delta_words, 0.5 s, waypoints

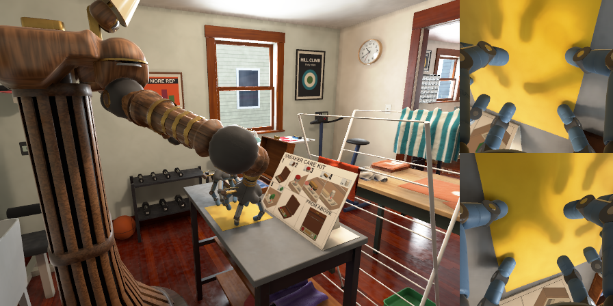R 39 503 997, -17 92 36, 39 -27 88, 106, tips 0 -64 179, 61 0 179, 0 62 179, -64 2 179. L -18 503 1125, 16 92 -36, -91 28 30, 105, tips 0 64 178, 62 0 179, 0 -61 179, -64 -2 179. Base. Camera 539, -1 22 98, 100 3 0

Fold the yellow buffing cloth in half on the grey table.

R right 5 down 6 near 3 tipaway 1 close 17t500508500i490500499m500489499r508498500 L down 5 away 5 cw 1 close 15t500493501i491500500m500509500r509502500 B500500500
